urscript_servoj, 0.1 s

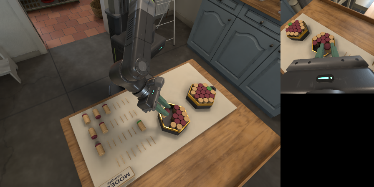R joints 56 45 71 53 64 77, 492 -413 132, 69 28 -67, 38 -92 0, 22. Torso joints 472. Base. Camera 565 -695 632, -32 45 -83, 77 63 4
servoj([0.9695, 0.7867, 1.2348, 0.9335, 1.1217, 1.3490])
rq_move(203)
set_torso([0.472])
set_base([0.000, 0.000, 0.0000])

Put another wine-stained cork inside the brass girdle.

servoj([0.9994, 0.8507, 1.2431, 1.1319, 1.1564, 1.1912])
rq_move(254)
